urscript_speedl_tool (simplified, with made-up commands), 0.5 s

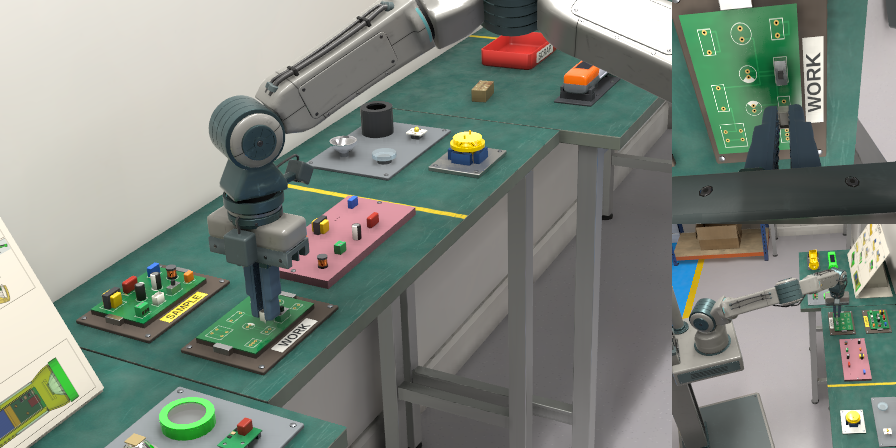R -131 653 1173, -1 100 0, 86 1 -51, 8. Camera 700, -3 42 91, 100 7 0

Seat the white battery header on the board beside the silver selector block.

speedl(in_tool([0.000, 0.000, 0.003, 0.00, 0.00, 0.00]), a=5)
rq_move(255)
